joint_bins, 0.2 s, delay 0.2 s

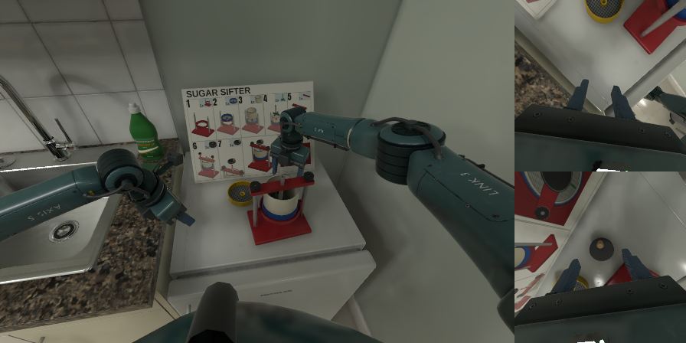R joints 80 15 -102 39 -85 73 64, 620 -187 917, 1 0 -100, -63 -77 -1, 76. L joints 64 45 -76 109 -112 71 8, 462 121 974, 20 -28 -94, -81 -59 0, 42. Torso joints 494. Base. Head -8 43. Camera 111 -12 1427, 72 -11 -68, -15 -99 0

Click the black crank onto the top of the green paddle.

128 128 128 128 128 128 128 176 128 128 128 128 128 128 128 98 128 128 128 128 128 128
